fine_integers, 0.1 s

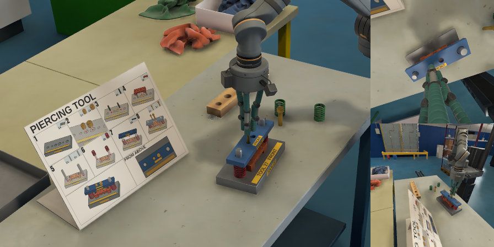R 423 347 145, 2 2 -100, 38 -92 -1, 14. Base. Camera -315 1513 1081, 53 -65 -55, -80 -59 -8
42286,34720,14547,-30623,-6063,-406,1424,0,0,0

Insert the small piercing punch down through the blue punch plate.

42282,34620,13047,-31090,-3652,-266,666,-1,-12,0
